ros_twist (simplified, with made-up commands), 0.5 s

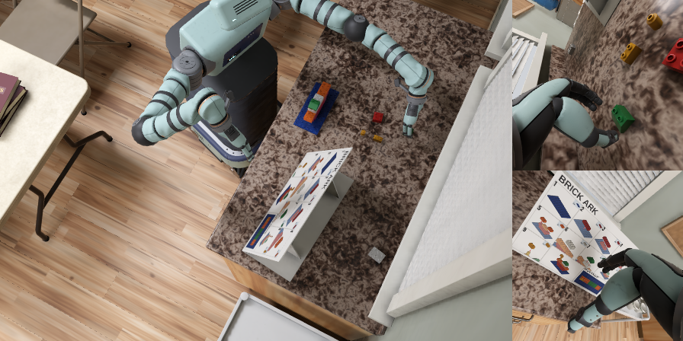R 476 -315 292, 0 0 -100, 100 0 0, 81, tips 13 -10 103, 18 89 104, 3 90 105. L 760 218 49, 23 12 -96, -45 89 0, 46, tips 13 -10 104, 18 -68 105, 3 -69 105. Base. Camera 1010 -648 1870, -27 19 -95, 69 73 -5

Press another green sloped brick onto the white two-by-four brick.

right_twist: {linear: {x: 0.000, y: 0.000, z: 0.000}, angular: {x: 0.00, y: 0.00, z: 0.00}}
right_gripper: {position: 0.081}
right_thumb: {thumb_x: 0.000, thumb_y: 0.000, thumb_z: 0.000}
right_index: {index_x: 0.000, index_y: 0.000, index_z: 0.000}
right_middle: {middle_x: 0.000, middle_y: 0.000, middle_z: 0.000}
left_twist: {linear: {x: -0.004, y: -0.003, z: -0.022}, angular: {x: 0.00, y: 0.00, z: 0.00}}
left_gripper: {position: 0.039}
left_thumb: {thumb_x: 0.000, thumb_y: -0.009, thumb_z: 0.000}
left_index: {index_x: 0.000, index_y: 0.009, index_z: -0.001}
left_middle: {middle_x: 0.000, middle_y: 0.008, middle_z: 0.000}
cmd_vel: {linear: {x: 0.000, y: 0.000}, angular: {z: 0.000}}
